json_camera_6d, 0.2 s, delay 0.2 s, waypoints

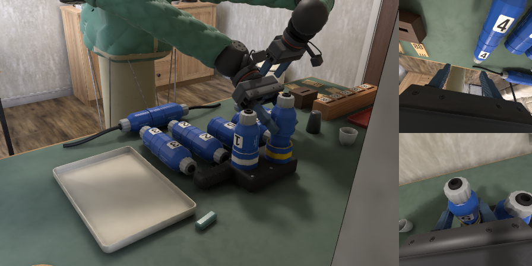R 182 -19 768, 51 77 -38, -80 25 -55, 53. L 206 -170 1032, -34 58 74, -79 25 -56, 68. Camera 1205, 2 -89 -45
{"right": {"position": [0.182, -0.019, 0.768], "rotation": [0.329, -0.580, -0.745, -0.797, 0.252, -0.548], "gripper": 0.053}, "left": {"position": [0.206, -0.170, 1.032], "rotation": [0.506, 0.776, -0.375, -0.793, 0.249, -0.556], "gripper": 0.068}}

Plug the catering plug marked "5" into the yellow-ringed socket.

{"right": {"position": [0.181, -0.009, 0.774], "rotation": [0.328, -0.579, -0.747, -0.798, 0.253, -0.547], "gripper": 0.043}, "left": {"position": [0.206, -0.170, 1.032], "rotation": [0.509, 0.777, -0.369, -0.791, 0.254, -0.556], "gripper": 0.068}}
